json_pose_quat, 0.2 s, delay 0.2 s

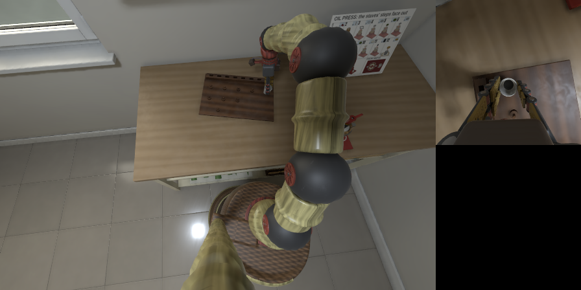R 692 80 47, 0 -24 -97, -100 1 0, 39. Base. Camera 34 206 779, 35 8 -93, 23 -97 0
{"arm": {"position": [0.692, 0.080, 0.047], "rotation": [0.085, 0.699, -0.704, 0.088], "gripper": 0.039}, "base": [0.000, 0.000, 0.000]}

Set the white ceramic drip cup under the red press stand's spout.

{"arm": {"position": [0.689, 0.071, 0.087], "rotation": [0.086, 0.727, -0.677, 0.079], "gripper": 0.037}}
